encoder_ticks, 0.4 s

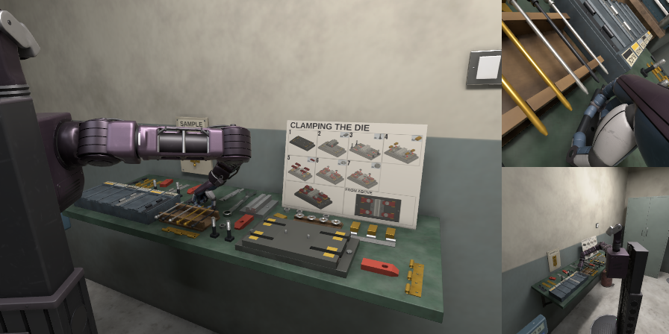R joints 60 81 -85 95 123 -52 -81, 385 -333 0, 0 0 -100, 27 96 0, 11, tips 15 22 91, 14 54 92, 5 37 54, -8 35 48, -18 34 44. Torso joints 665. Base. Camera -653 -511 469, 96 1 -29, -1 -100 -5
2725,2973,1082,3134,3452,1454,1126,11,15,22,91,14,54,92,5,37,54,-8,35,48,-18,34,44,665,0,0,2048

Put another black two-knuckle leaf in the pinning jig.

2735,2981,1090,3143,3447,1440,1140,0,15,32,86,17,42,86,5,38,53,-8,35,47,-18,34,44,665,0,0,2048
